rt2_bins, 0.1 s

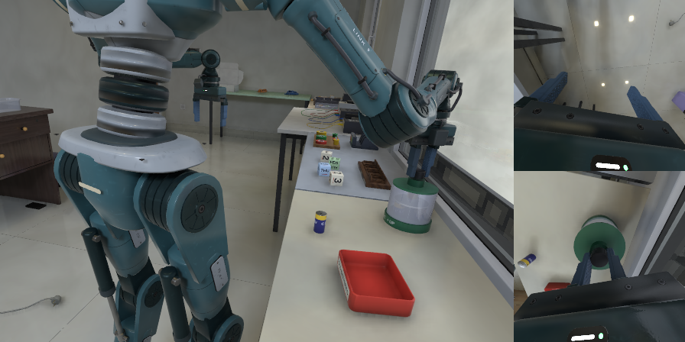R 431 -472 142, -1 0 -100, 67 -75 -1, 28. L 463 218 168, 0 0 -100, 0 100 0, 110. Base. Camera -394 -492 369, 82 48 -33, 52 -85 6

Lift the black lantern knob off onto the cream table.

0 128 128 128 128 127 164 255 128 128 128 128 128 128 0 128 128 128
